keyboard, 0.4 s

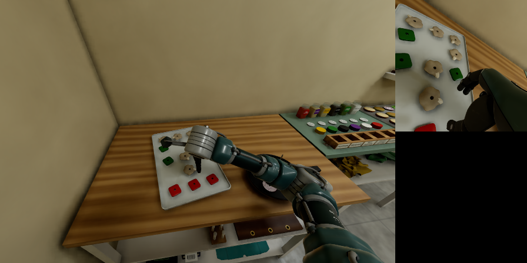R 9 446 385, 1 100 -1, 14 1 99, 57, tips 15 11 125, 23 82 125, 6 83 126, -10 41 66, -22 39 60. Base. Head -14 37. Camera 1373, 0 61 79, 100 0 0

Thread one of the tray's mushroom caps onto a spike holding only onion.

> a35 f9 w8 e5
